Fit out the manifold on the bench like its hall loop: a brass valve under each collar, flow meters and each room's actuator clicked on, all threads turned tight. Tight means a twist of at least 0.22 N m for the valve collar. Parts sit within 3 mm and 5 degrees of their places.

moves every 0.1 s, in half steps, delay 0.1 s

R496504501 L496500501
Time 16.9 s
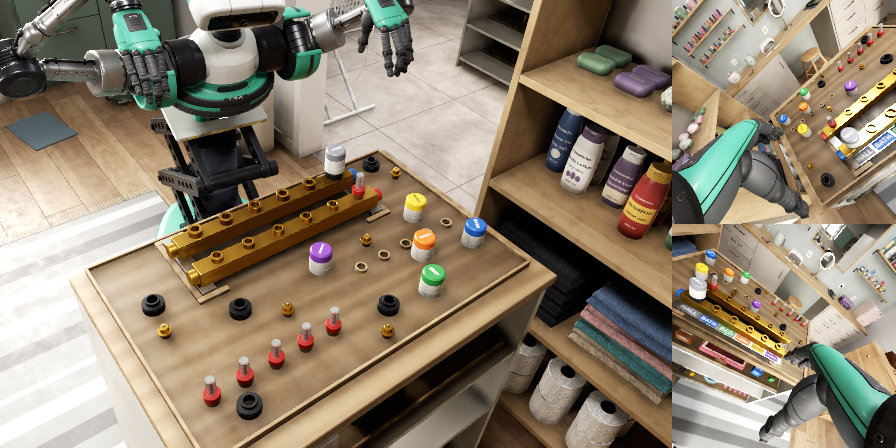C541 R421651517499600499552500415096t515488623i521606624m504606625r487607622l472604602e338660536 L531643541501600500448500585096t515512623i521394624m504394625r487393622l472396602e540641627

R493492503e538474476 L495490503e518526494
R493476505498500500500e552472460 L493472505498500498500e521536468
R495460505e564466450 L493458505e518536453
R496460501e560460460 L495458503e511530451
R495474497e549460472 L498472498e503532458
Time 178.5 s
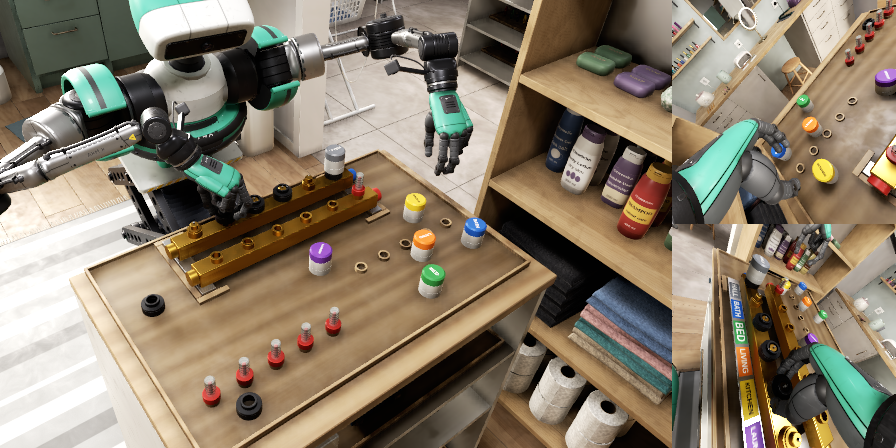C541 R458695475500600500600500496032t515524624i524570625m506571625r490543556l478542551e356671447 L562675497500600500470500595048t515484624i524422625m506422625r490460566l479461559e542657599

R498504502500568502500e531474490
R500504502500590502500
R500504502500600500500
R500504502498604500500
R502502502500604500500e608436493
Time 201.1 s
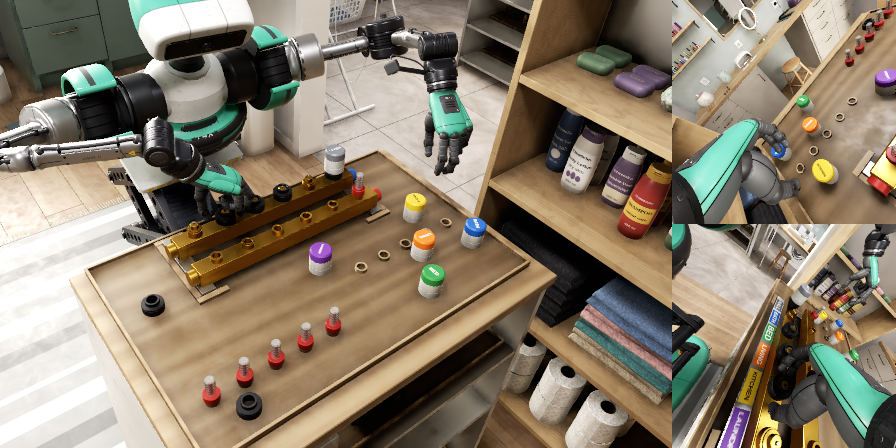C541 R458696474500600499583500555047t515516624i524577625m506578625r490540566l479539560e354657450 L562675497500600500470500595048t515484624i524422625m506422625r490460566l479461559e542658599

R500504498502388500500
R500502498500388500500
R502502498500388500500e608498484
R502502498500386500500
R502502500498388500500e606484502
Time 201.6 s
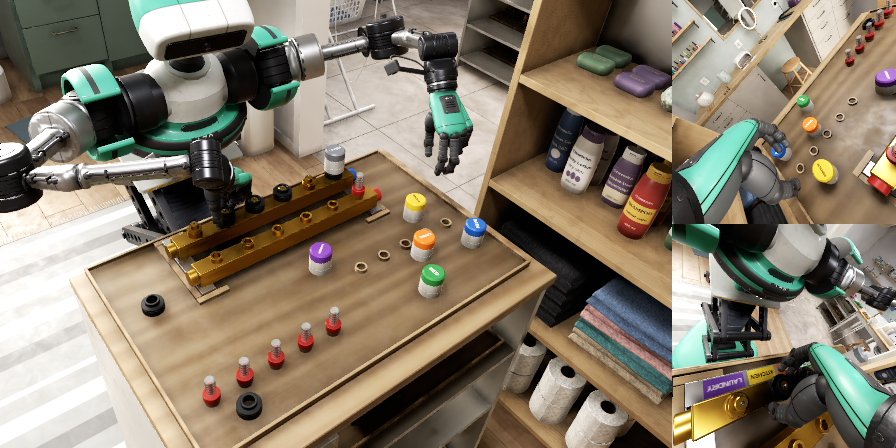C541 R458696474501600501502499600047t515516624i524577625m506578625r490540566l479539560e376658443 L562675497500600500470500595048t515484624i524422625m506422625r490460566l479461559e542658599

R502504500498392502500t500504500i500495500m500495500e592478510
R502502498498404502500t500510500i500490500m500490500
R500504498498426502500t500508500i500492500
R500502500498460500500i499498499m500498499r500500499
R498502500498496500500t501509498i499496499m500497498r500500497l500501498
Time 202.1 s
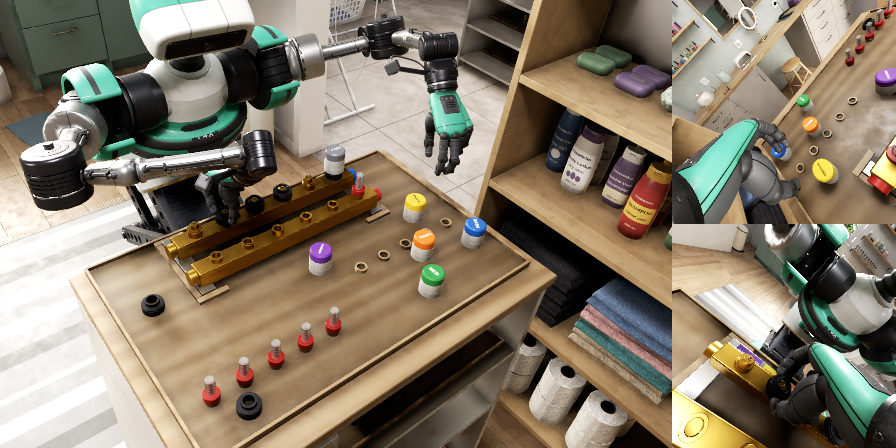C541 R458696474500600501430499571034t515522625i524571626m506571626r490540566l479539560e397657444 L563675498500600500470500595048t515484624i524422625m506422625r490460566l479461559e542658599

R498502500498536500500t501516496i499493498m500494497l501500497e476492497
R498502500498568502500r500500497l501501497
R498502500500594500500t502517496i499491498m500492498r500500497l501501498e424490494
R496502501500606500500r500500497l500500498
R496502501500612498500r500500497l500500498
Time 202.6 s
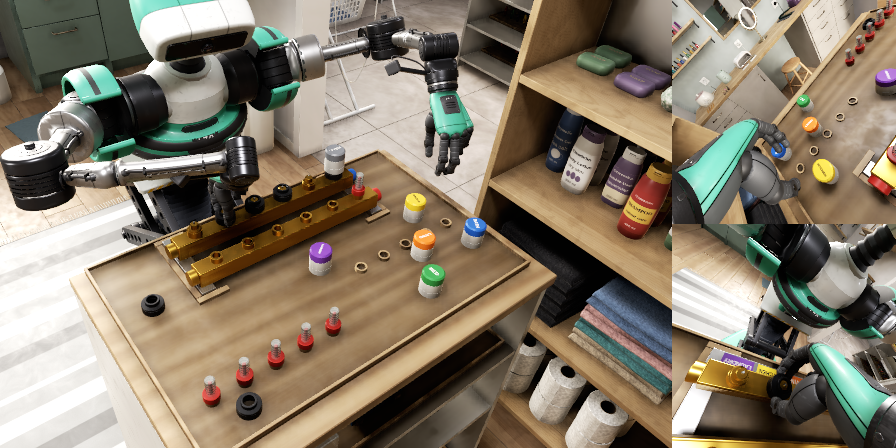C541 R458696473500600500470500596032t514524624i524571625m506572625r490541561l479540556e390656444 L563675497500600500470500595048t515484624i524422625m506422625r490460566l479461559e542658599

R498504502500614498500t502516496r500500497l500500498e392500507
R498502502500614498500
R498502502500612498500t503516496r500501498l500501498e398492525
R500502502500612498500
R500502502500612498500
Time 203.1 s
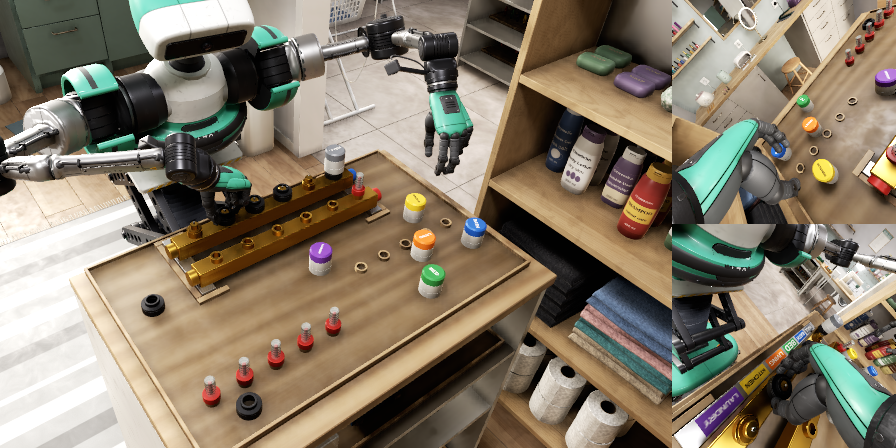C541 R458696474500600500562500579032t514524624i524570625m506572625r490541558l479541553e364656446 L562675497500600500470500595048t515484624i524422625m506422625r490460566l479461559e542658599

R500502502500610498500r499501498l500501498e436488529
R500502502500608498500
R501502504500604500500
R502502502500604500500e503456513
R502502502500604500500
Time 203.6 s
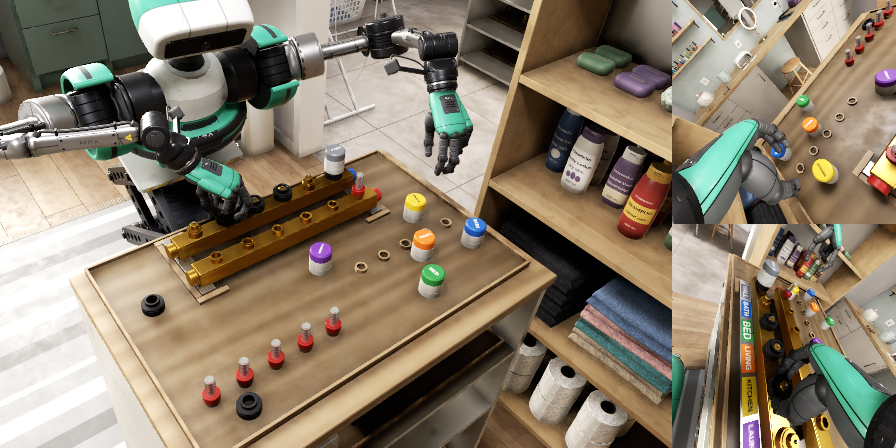C541 R458696474500600500600500498032t513524624i525570625m506572625r490542556l478542551e351653452 L562675497500600500470500595048t515484624i524422625m506422625r490460566l479461559e542657599

R502502502498606500500e553442499
R502502502498610500500
R502502502498612500500t505516496i498491498m500491497r500501500
R502500500498612500500
R502500500500612502500e623424529
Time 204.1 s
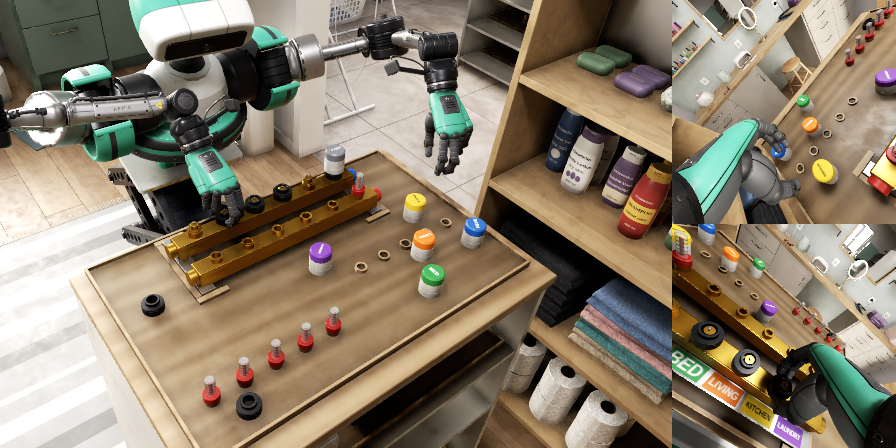C541 R458696474501600500559500419032t514524624i525570625m506572625r490542556l478542551e366639453 L562675497500600500470500595048t515484624i524422625m506422625r490460566l479461559e542658599

R502500500500614502500
R502500500500614502500e610450538
R502502500500614502500e595458545
R500500500500612502500
R498502502500600502500
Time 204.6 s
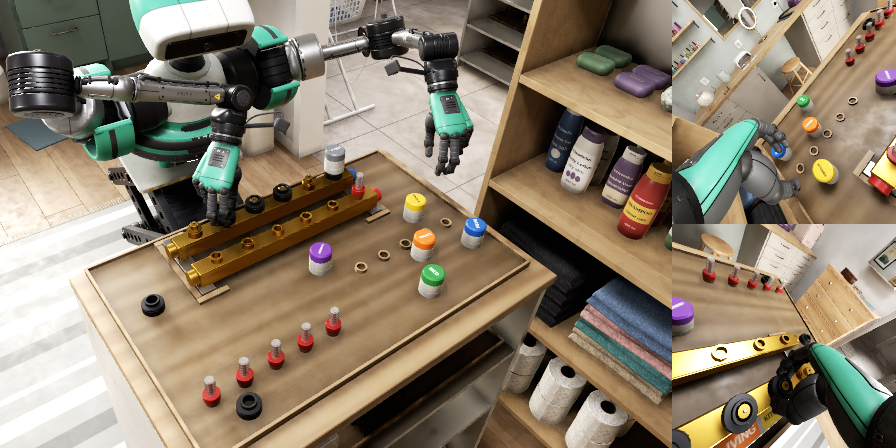C541 R459696474500600500466500406032t515524624i524569625m507573625r490543556l478542551e393625460 L563676497500600500470500595048t515484624i524422625m506422625r490460566l479461559e542657599

R495502503500586502500t503512498i499494499m499491498e545492520
R495502503502556502500t501504499i499498499m500496499
R495502505502526502500t499499500i500501500m501500500e509486516
Rt499498500i499501500m500501500
Rt499498500i500501500m500502500
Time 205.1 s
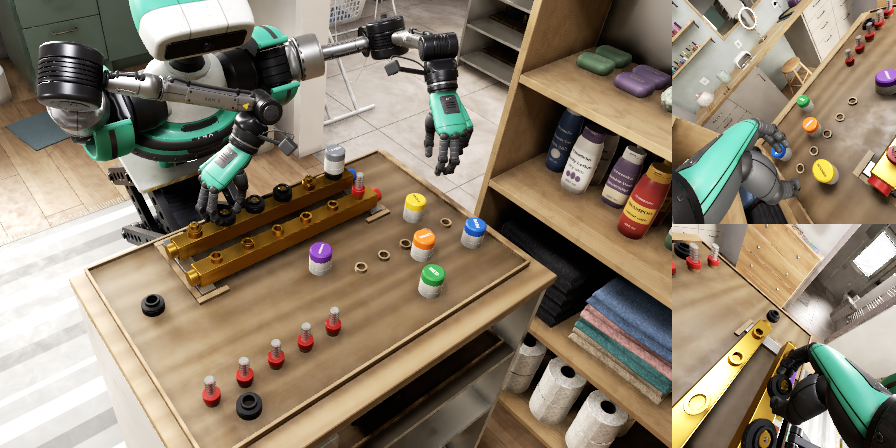C541 R459696474500600500424499435034t515523624i525571625m508574625r490543556l478542551e403623464 L562675497500600500470500595048t515484624i524422625m506422625r490460566l479461559e542657599

Rt499498500i499502500m499502500
R500502502t500495500i500505500m500505500r500500501l500500501
Rt500494500i499506500m499504500r500500503l500498504
Rm499501500r500499503l500499503
R500502500500498500500i499501500r500498507l501498505
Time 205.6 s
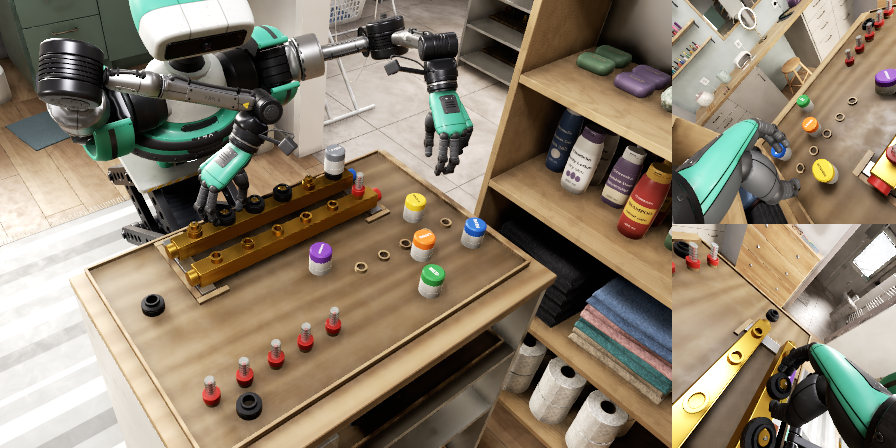C541 R459696474499600500425499434046t515518624i524577625m507579626r490542558l478541553e403622465 L562675497500600500470500595048t515484624i524422625m506422625r490460566l479461559e542658599

R500502500500478500500r500499504l501500503
R500502502500454498500r500500504l500500503
R498502502500432498500r500500502l500500502
R498502502500422498500t500502500i500498500m500497499r500499503l501499503e449496489
R498502502498424500500t500507500i500493500m500492499l501499502
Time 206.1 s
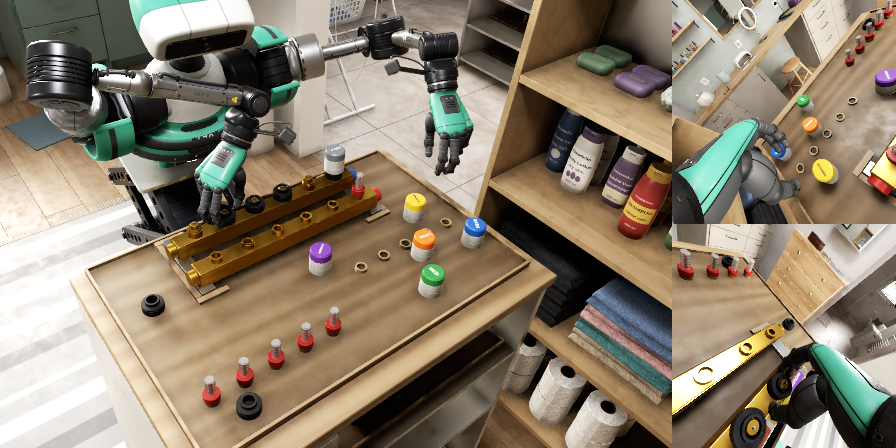C541 R459696474500600500451500413046t515516624i523577625m506578626r490541564l478540558e399622463 L563675497500600500470500595048t515484624i524422625m506422625r490460566l479461559e542658599

R500500502498434500500t500511500i500488500m500488500
R500502502498458500500t501502500i500499500m500499500
R502502500500480500500t501510498i499496499m500496498r500500498l500500499
R502502502t502524493i499490497m500490496r500500497l500500497
Rt503534487i498483495m500484494l501500497
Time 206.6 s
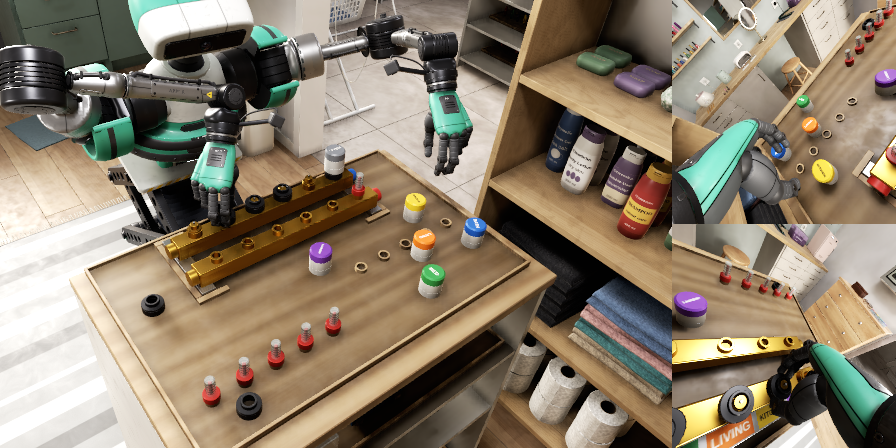C541 R459696474500600500489500401034t516524624i523572625m506573625r490540565l479539559e390623461 L562675497500600500470500595048t515484624i524422625m506422625r490460566l479461559e542657599

R500502500500500500500r500500497
Rt502534487i498479494m500479493r500500497l501501498
R500500500500520500500l501501498
R500500500500546498500t501534486m499480493r500500497l500500498
R502502500500570500500l500500498e546486522
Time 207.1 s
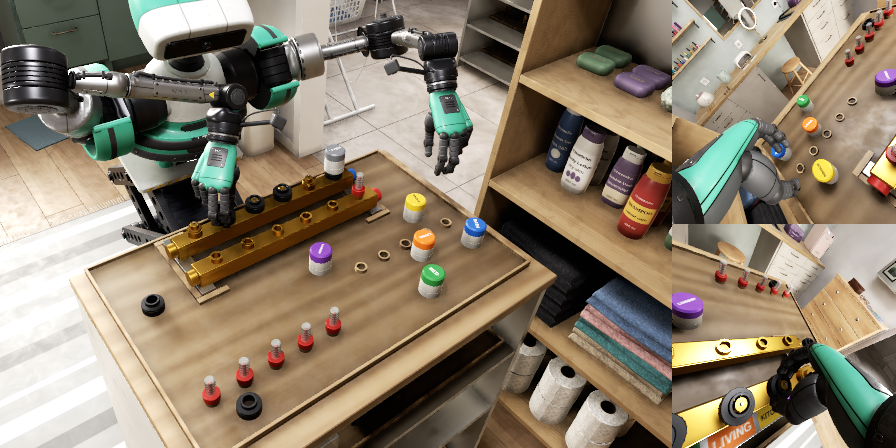C541 R459696474500600500481500402031t516525624i524570625m507572625r490540561l479540555e391623461 L562675497500600500470500595048t515484624i524422625m506422625r490460566l479461559e542657599

R500502500500582500500t503532488i498484495m499482493r500501497l500500498
R498502502502580500500t508535486i497483495m499479492l500501498
R495502503502570500500t512534486
R495502503502544500500t516534486m499477491r500501499l500501499
R497500503500520502500l500501499
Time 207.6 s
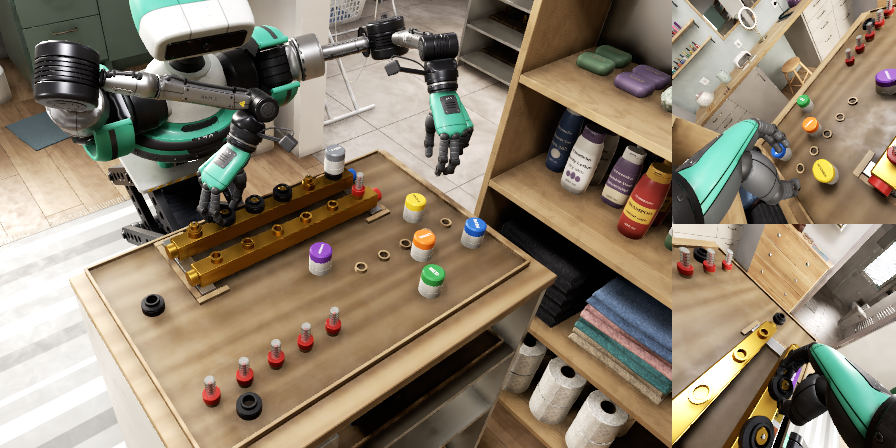C541 R459696473500600500428500431029t505527623i525568625m506573625r490541557l479540552e402623464 L563675497500600500470500595048t515484624i524422625m506422625r490460566l479461559e542658599

Rt518534486r499501499
R497502505500504500500
Rt519535486i496483495r499501499
R497500503
Rt511520494i497490497m498487496
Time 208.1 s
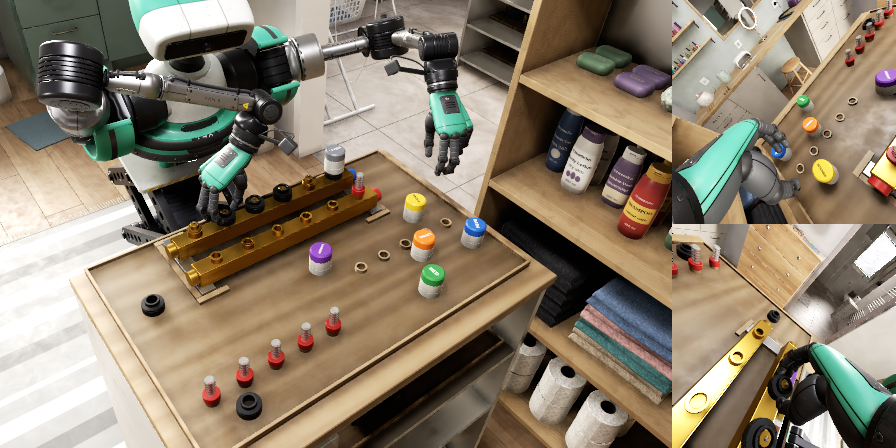C541 R459696474500600499425499434029t507527623i526569625m508573625r489542556l478541551e403623465 L562675497500600500470500595048t515484624i524422625m506422625r490460566l479461559e542658599

Rt500502500i499499500m500499500
Rt499499500i500501500m500501500r500499500
Rt499499500i500501500m501501500
Rt500499500i499502500m500502500
Rt500498500i499502500m500502500
Rt503490500i499507500m500507500r500500503l500499501
Rt506491501i498508500m499505500r500499503l501498505
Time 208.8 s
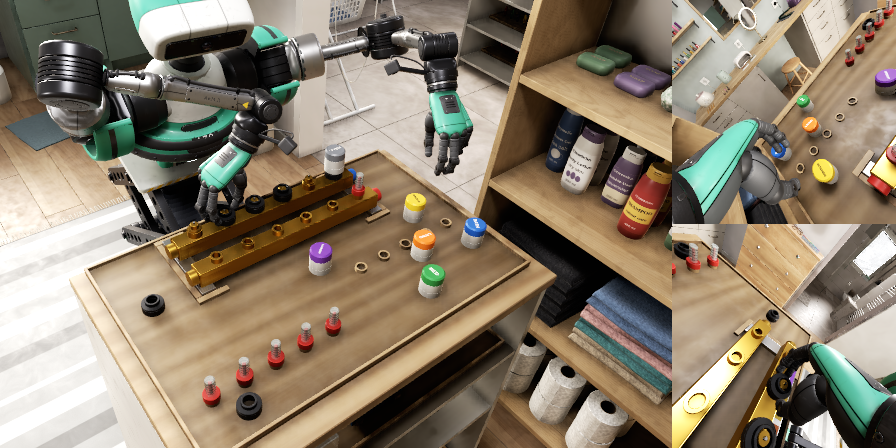C541 R459696474500600499424500434036t506524623i526573625m507576626r490541556l478541551e403623465 L562675497500600500470500595048t515484624i524422625m506422625r490460566l479461559e542658599

Rt507494501i498505500m499502500r500499507l500499504
Ri499500500m499498500
Rt503500500m500497499r500500504l500500502
Ri500498500r500500502
R498492500t501497500i500502500m500502500r500500502l501500502
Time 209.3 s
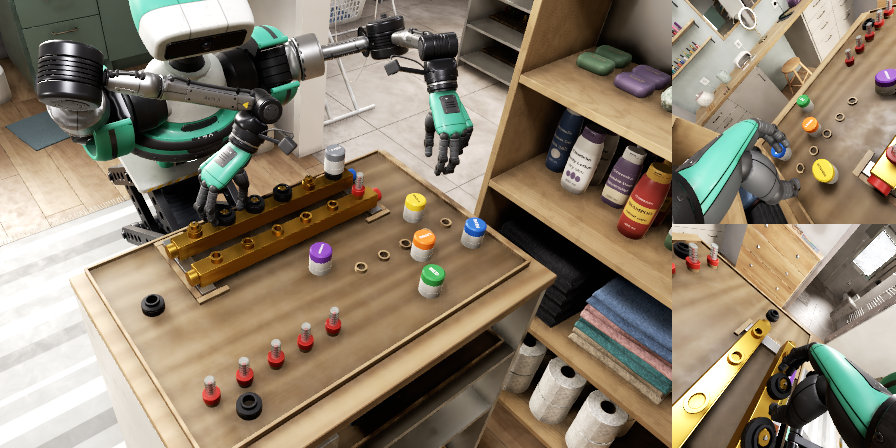C541 R459696474500600500424500435048t514515624i524579625m507579626r490540563l478540556e403623465 L562675497500600500470500595048t515484624i524422625m506422625r490460566l479461559e542658599

R498470500500496500500r500500502
R495456493500490500500l500500502
R486458479500478500500e455486500
R478470460500466500500m500501500l500500501e439492491
R470480449500460500500l501500501
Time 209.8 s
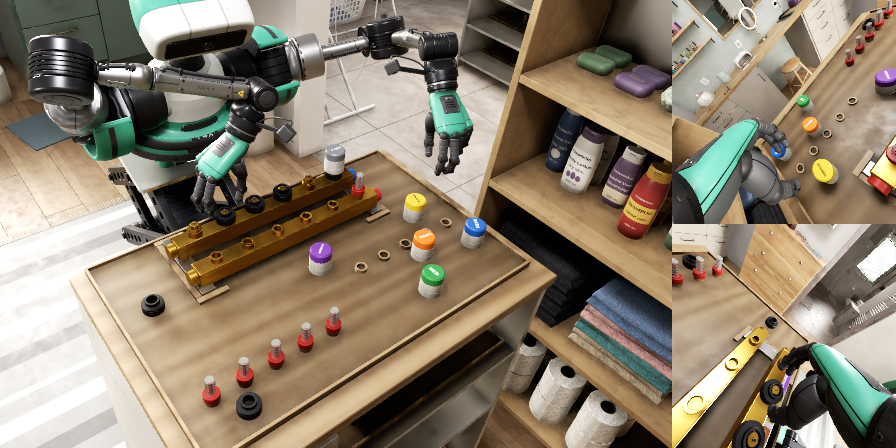C541 R458689472500600500429500429053t515513624i524581625m507581626r490540566l478540558e399621465 L563675498500600500470500595048t515484624i524422625m506422625r490460566l479461559e542658599

R470490442500458500500
R468498442500458500500l501499501
R468500442498458500500
R468504442498458500500
R468506442498458500500
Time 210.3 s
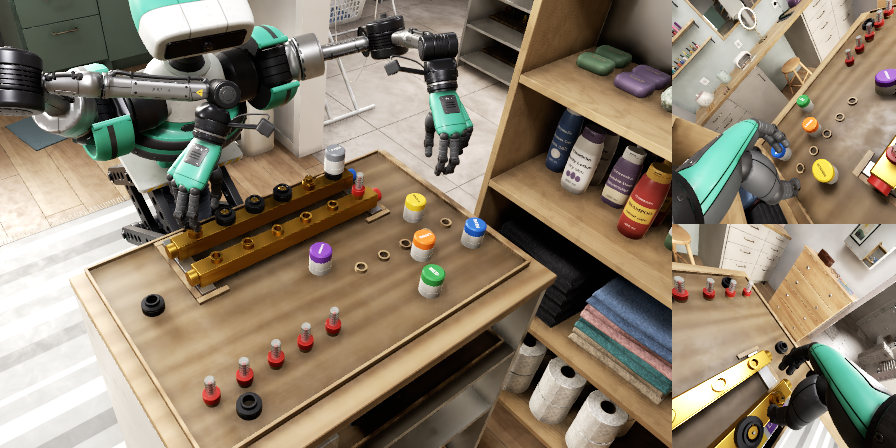C541 R450685458500600500459501409054t515512624i524581625m507581626r490540566l479539560e379625459 L562676497500600500470500595048t515484624i524422625m506422625r490460566l479461559e542657599

R468510442498458500500e417558478
R466512441498458500500
R468516442500458502500e419572487
R468516442500458502500e419574495
R469520444500458500500e424576502
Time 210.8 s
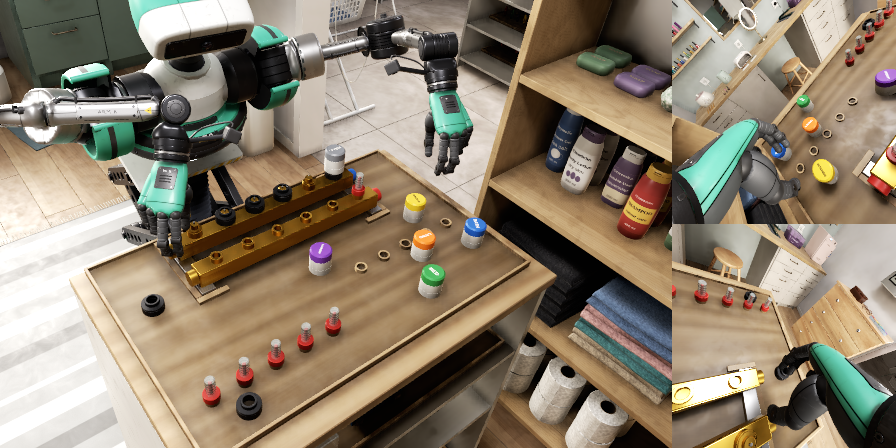C541 R442687444500600500495500400054t515512624i524581625m507581626r490540566l479539560e358640455 L562675497500600500470500595048t515484624i524422625m506422625r490460566l479461559e542657599

R469524446498458500500e428576509
R468530448498458500500e437572515
R471536453498460500500
R476538460498464500500
R484540472500470500500
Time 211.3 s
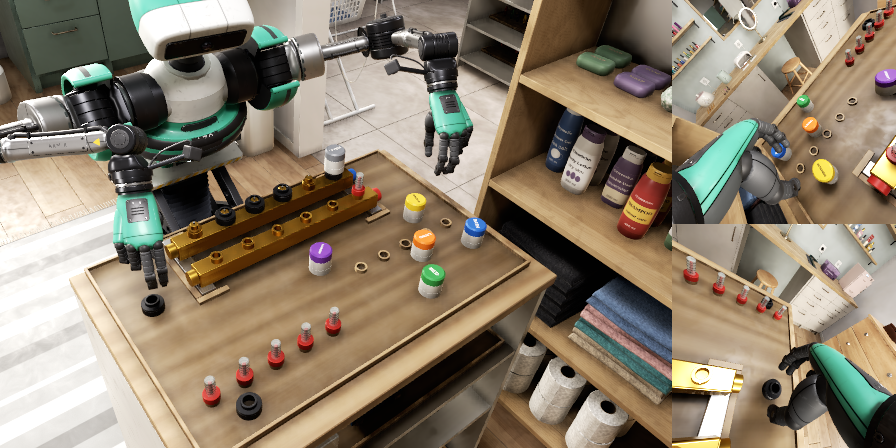C541 R435693430500600500531500405054t515512624i524581625m507581626r490540566l479539560e341659457 L562675497500600500470500595048t515484624i524422625m506422625r490460566l479461559e542657599

R491534484500476500500
R495526493500484500500
hold
hold
hold
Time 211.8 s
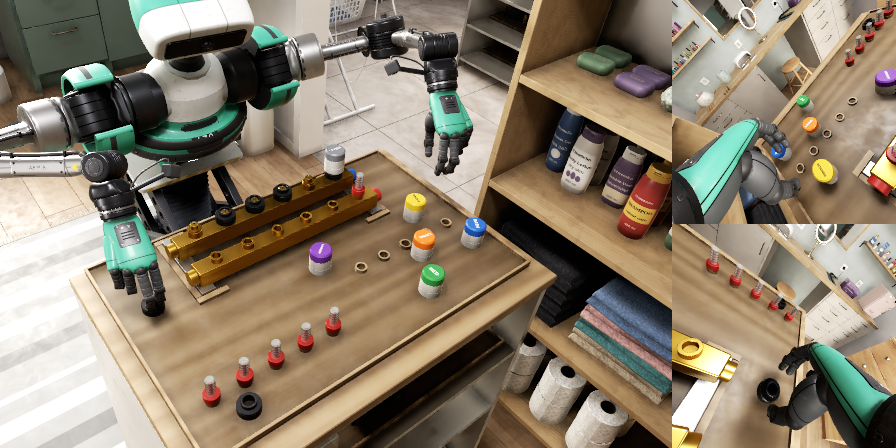C541 R432700426500600500547500412054t515512624i524581625m507581626r490540566l479539560e336665460 L562675497500600500470500595048t515484624i524422625m506422625r490460566l479461559e542657599

hold
hold
R502522502
R503540505t500503500i500497500m500497500
R501550504t500509500i500491500m500491500
R500542500t500512500i500488500m500488500
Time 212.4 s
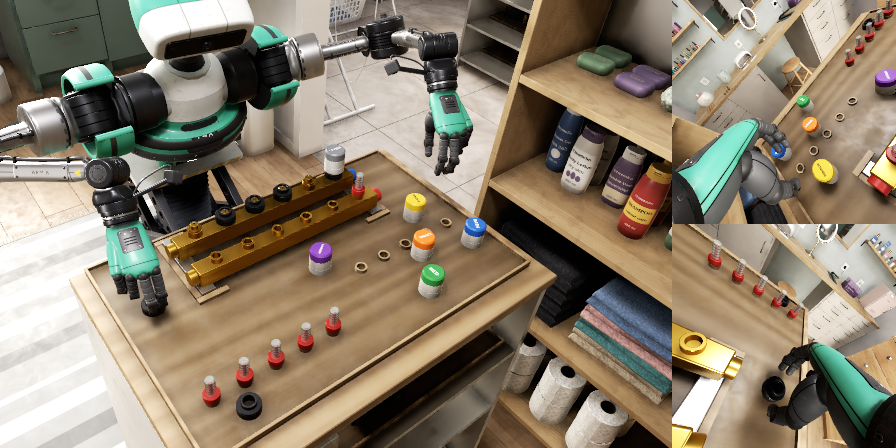C541 R433705427500600500547500412051t515514624i524579625m507580626r490540566l479539560e336666460 L562675497500600500470500595048t515484624i524422625m506422625r490460566l479461559e542657599

R500526500t500511500i500488500m500487500
Rt500508500i500494500m500494500
R500504500t501502499i499499499m500499499
Rt501509498i499497499m500497498r500500498l500501498
Rt502516496i499493498m499493497r500500497l500500497
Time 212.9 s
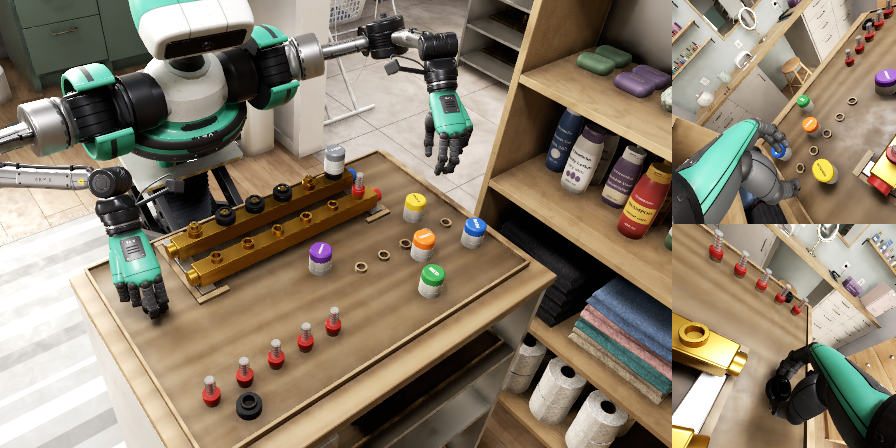C541 R433709427500600500547500412034t515521624i524570625m507571626r490540566l479539560e335667461 L562675498500600500470500595048t515484624i524422625m506422625r490460566l479461559e542657599

Rt501517496i499492498m499492497l501500497
Rt501517496i499491498m500491497r500500497l501500497
Rr500500497
Rl500500498
Rr500500497l500500498
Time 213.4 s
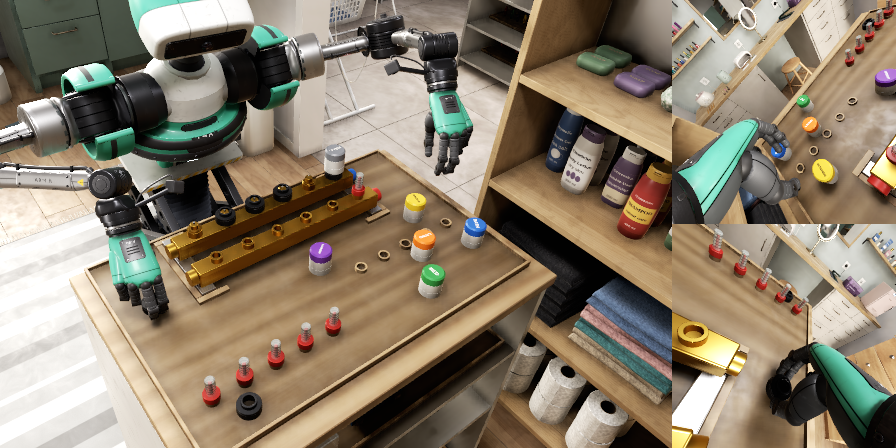C541 R433709427500600500547500412032t515522624i524569625m506570625r490540561l479539555e335667461 L562675497500600500470500595048t515484624i524422625m506422625r490460566l479461559e542657599

hold
R500492502500498500500r500501497l500501498
R502474502500492500500
R504458511500484500500
R507452524500472500500r500501498l500501499
R510452537500462500500
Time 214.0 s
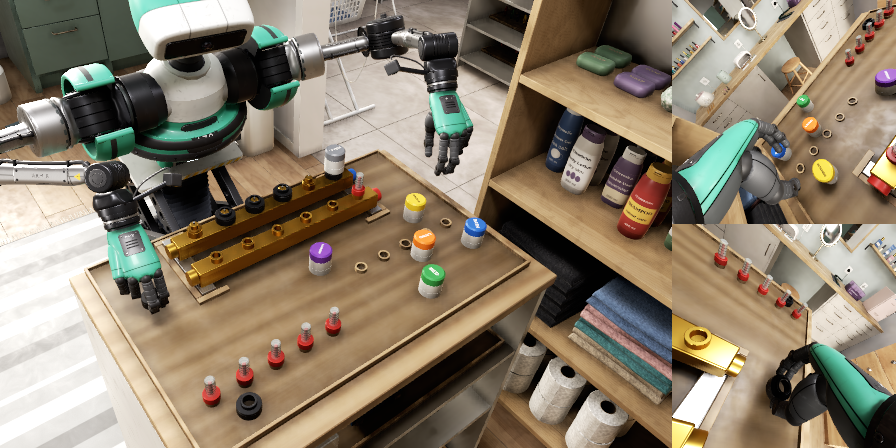C541 R433704427500600500552500414032t515522624i525569625m507570625r490541558l479540552e335667461 L562675497500600500470500595048t515484624i524422625m506422625r490460566l479461559e542657599

R515454546500458500500
R515460552500458500500r500502499l500501499
R517464555500458500500
R517468555500458500500
R518470557500458498500
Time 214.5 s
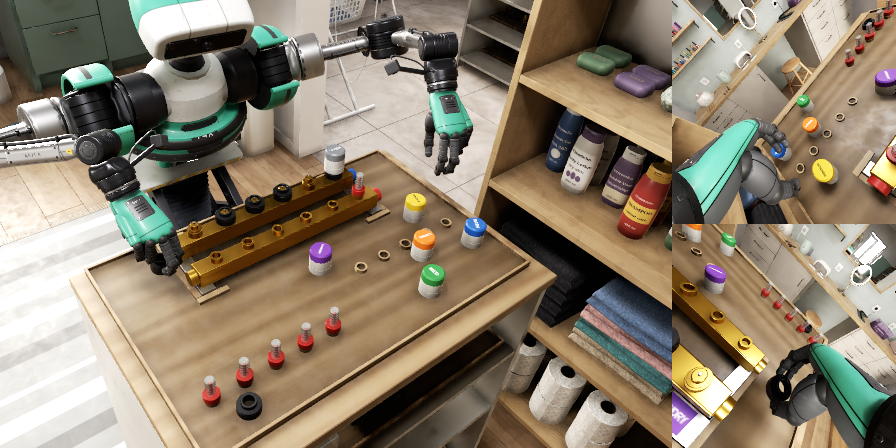C541 R436693439500600500578500437032t515522624i525569625m507570625r490543556l478542551e334666462 L562675497500600500470500595048t515484624i524422625m506422625r490460566l479461559e542657599

R518474557500458498500
R520476560502458500500
R520480560502458500500e513474495
R519484562500458500500
R516492557500460498500
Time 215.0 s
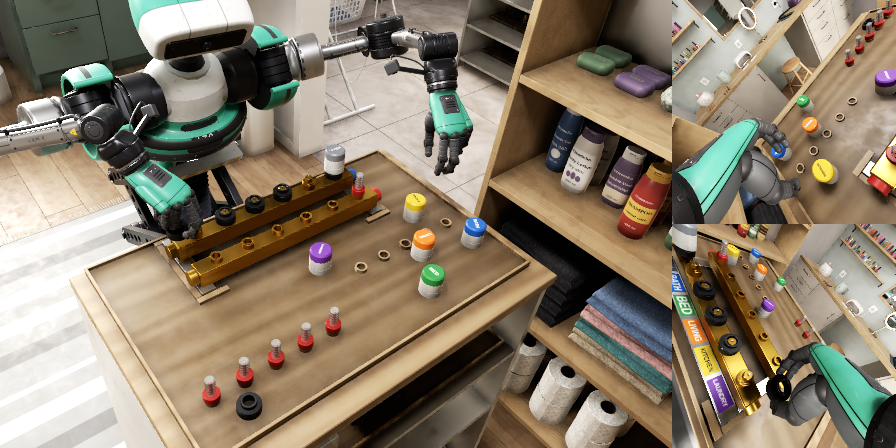C541 R441686453500600500595500469032t515522624i525569625m507570625r490543556l478542551e336662461 L562675497500600500470500595048t515484624i524422625m506422625r490460566l479461559e542657599

R516504550500466500500
R511516533502474500500
R506524518502482500500
R503528507
R500532502500496500500
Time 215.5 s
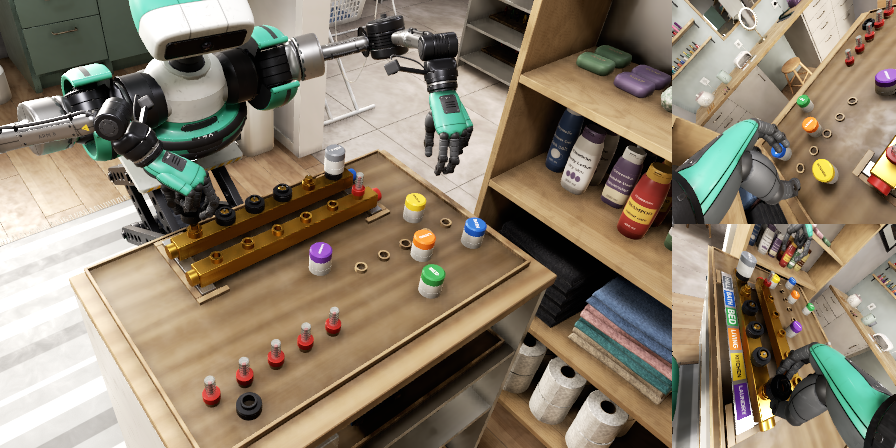C541 R445687464500600500600500496032t515522624i525569625m507570625r490543556l478542551e338660459 L562675497500600500470500595048t515484624i524422625m506422625r490460566l479461559e542658599

R500526500
hold
hold
hold
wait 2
R500506500
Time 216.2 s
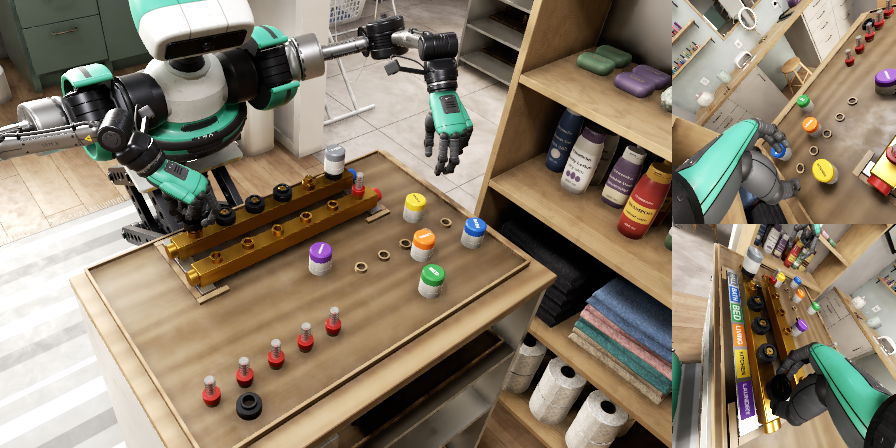C541 R445691464500600500600500498032t515522624i525569625m507570625r490543556l478542551e338661459 L562675497500600500470500595048t515484624i524422625m506422625r490460566l479461559e542658599

R500510498
R500512498
R500512500
R500516500
R500518500
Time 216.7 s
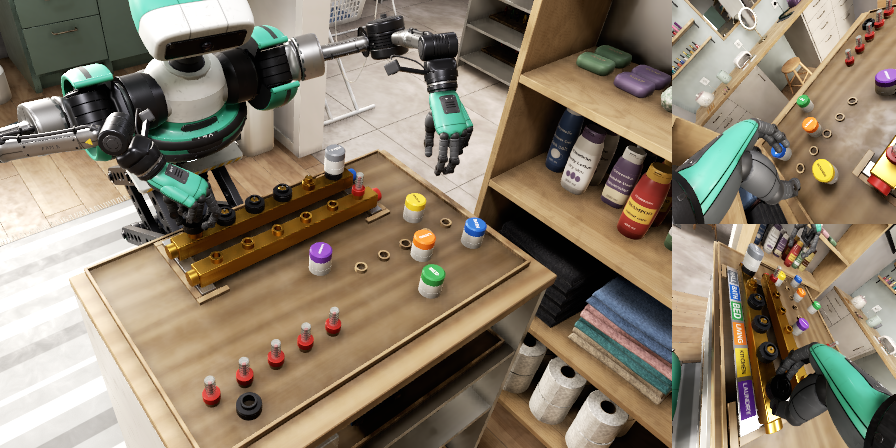C541 R445693464500600500600500498032t515522624i525569625m507570625r490543556l478542551e338662459 L562675497500600500470500595048t515484624i524422625m506422625r490460566l479461559e542658599

R500514500
hold
hold
R500504500500502500500t501513498i498493499m500494499
Rt500504500i499498500m500498500
Rt500499500i500501500m500501500
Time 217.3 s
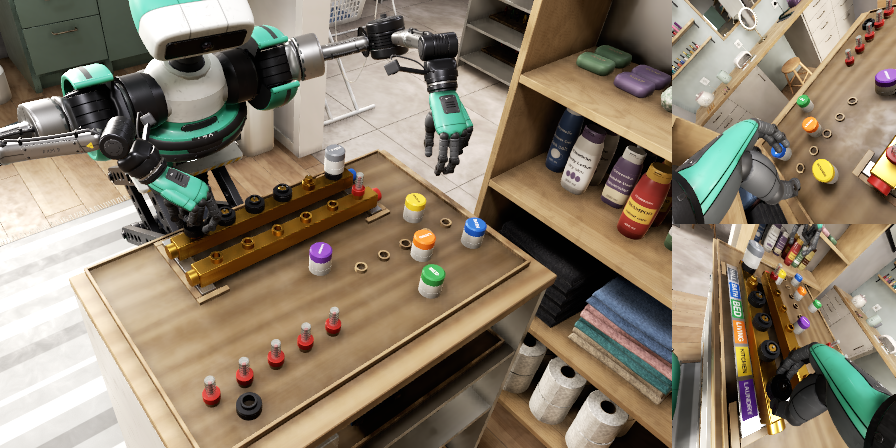C541 R445695464500600500600500497033t514522624i524569625m507570625r490543556l478542551e337663459 L562675497500600500470500595048t515484624i524422625m506422625r490460566l479461559e542658599

Rt500499500
R498504500t500499500i500502500m500502500
Rt500498500i500502500m500502500
Rt500495500i500507500m500506500r500499501l500499501
Rt501496500i500507500r500499502
R500502500500498500500r500498506l501498505
